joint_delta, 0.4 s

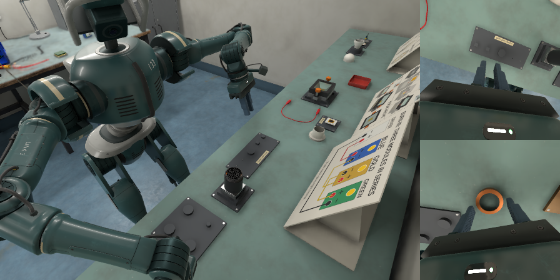R joints 95 43 -110 76 -82 75 8, 547 -293 29, -1 0 -100, 40 -92 0, 71. L joints 92 76 -78 141 -98 93 72, 353 273 158, 34 5 -94, 14 -99 0, 18. Torso joints 325. Base. Camera 728 -381 671, -49 57 -66, 77 63 -3

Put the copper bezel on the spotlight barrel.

R481489501481497482493500 B500500500
